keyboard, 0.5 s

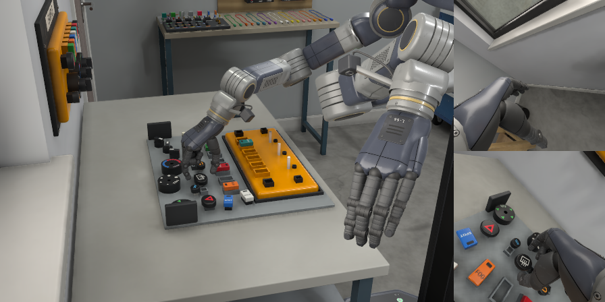R -72 627 1143, 0 100 0, -90 0 -43, 33, tips 15 14 124, 15 80 125, 7 44 74, -10 40 66, -21 39 60. L 191 391 598, 0 100 0, 58 0 82, 96, tips 15 12 123, 21 -106 124, 4 -106 125, -13 -107 122, -28 -104 102. Base. Camera 673, 0 45 90, 100 1 0

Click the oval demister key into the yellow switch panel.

R> f13 x11 thumb 0 4 0 index 0 -7 0
